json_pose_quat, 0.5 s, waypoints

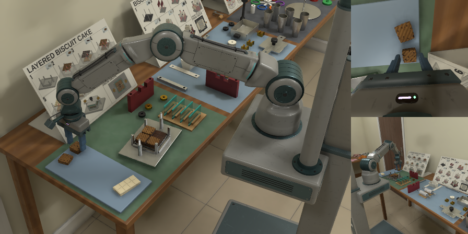R 670 281 839, 0 0 -100, 98 -18 0, 50. Base. Camera -145 1244 1982, 32 -70 -64, -91 -42 1
{"arm": {"position": [0.670, 0.281, 0.839], "rotation": [0.001, -0.769, -0.640, -0.001], "gripper": 0.050}, "base": [0.000, 0.000, 0.000]}

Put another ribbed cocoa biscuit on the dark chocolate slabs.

{"arm": {"position": [0.670, 0.282, 0.838], "gripper": 0.034}}
